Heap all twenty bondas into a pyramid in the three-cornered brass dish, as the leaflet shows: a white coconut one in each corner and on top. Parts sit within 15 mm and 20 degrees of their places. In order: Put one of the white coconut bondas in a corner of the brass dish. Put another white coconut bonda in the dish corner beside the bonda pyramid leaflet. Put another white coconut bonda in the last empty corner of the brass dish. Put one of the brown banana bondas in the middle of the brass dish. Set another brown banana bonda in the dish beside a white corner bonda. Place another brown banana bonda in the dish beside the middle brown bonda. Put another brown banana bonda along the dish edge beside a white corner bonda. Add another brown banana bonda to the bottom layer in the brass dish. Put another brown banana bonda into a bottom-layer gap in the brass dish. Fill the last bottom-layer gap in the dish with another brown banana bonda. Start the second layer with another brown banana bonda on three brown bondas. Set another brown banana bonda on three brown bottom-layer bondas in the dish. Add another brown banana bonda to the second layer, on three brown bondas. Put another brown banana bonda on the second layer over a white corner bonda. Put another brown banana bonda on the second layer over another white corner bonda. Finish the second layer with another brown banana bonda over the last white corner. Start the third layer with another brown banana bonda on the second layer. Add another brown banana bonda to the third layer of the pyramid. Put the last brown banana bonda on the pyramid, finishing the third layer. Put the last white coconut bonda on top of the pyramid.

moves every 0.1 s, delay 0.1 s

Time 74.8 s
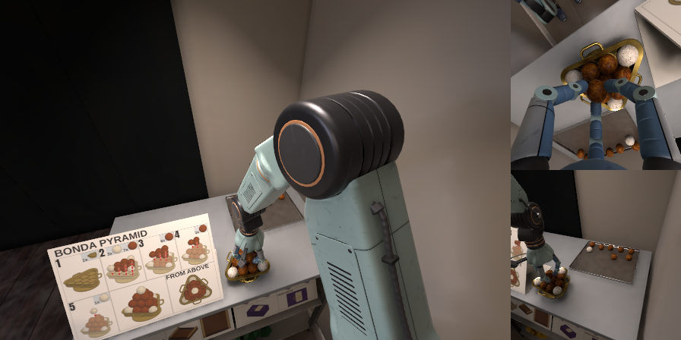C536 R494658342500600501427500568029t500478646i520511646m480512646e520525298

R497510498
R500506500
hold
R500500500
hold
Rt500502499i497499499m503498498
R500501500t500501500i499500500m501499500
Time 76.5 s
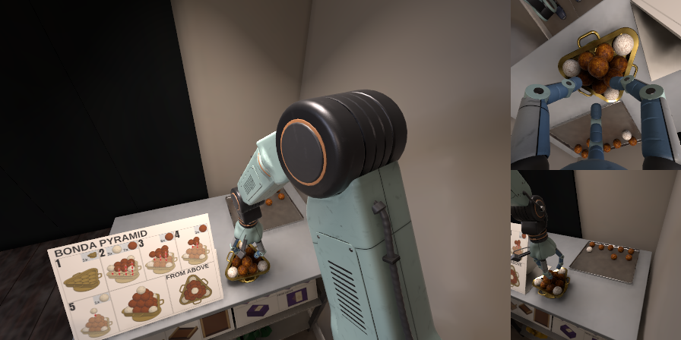C536 R496653353500600500424500565047t500469646i527515646m473516646e522527303

R515503552501493500500
R515504552502492500500
R515505552502491500500
R515506552501491500500
R514507552501491500500
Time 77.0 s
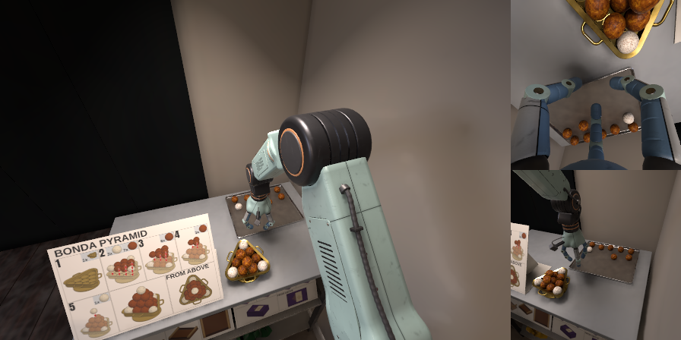C536 R505655382499600501415499553047t500469646i527515646m473516646e525539319

R514509551502492500500
R515510551502492500500
R515510552502493500500
R514511550502494499500
R512514547501495499500
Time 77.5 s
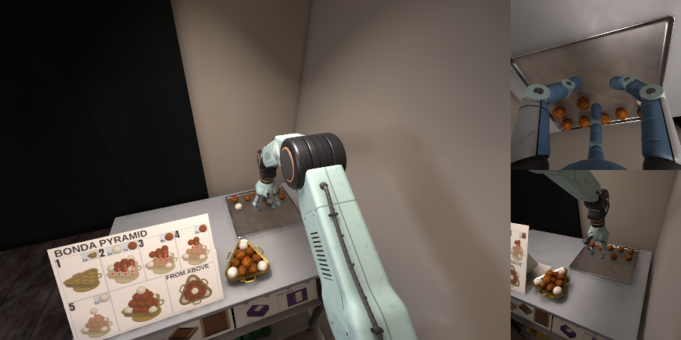C536 R513659407499600502409498541047t500469646i527515646m473516646e528554332

R511515541501497500500
R508515530
R505513518
R502508509
hold
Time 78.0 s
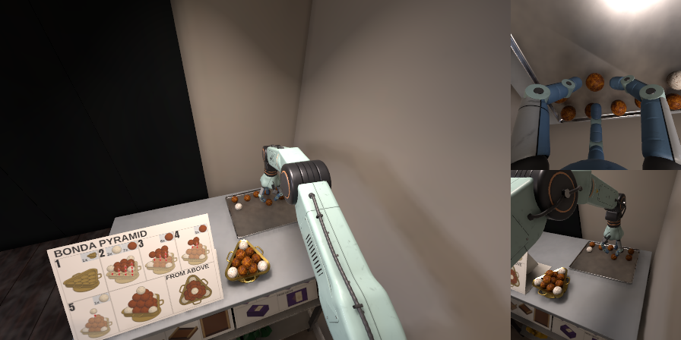C536 R518667426499600503407499536047t500469646i527515646m473516646e530577343

hold
hold
R499511500t500505500i496498500m504497500
R500520500
R500519500
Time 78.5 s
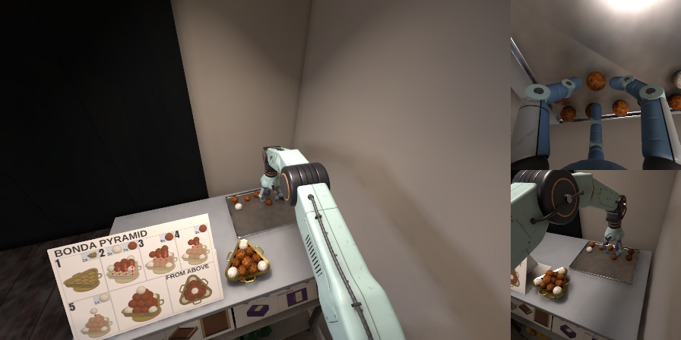C536 R518669427499600503407498536046t500470646i527515646m473516646e530579344

R500513500t500505500i496498500m504497500
R500506500m504498500
Rt500504500i497498500m504498500
R500500500t500505500i496498500m504498500
Rt500502499i498499499m503498499
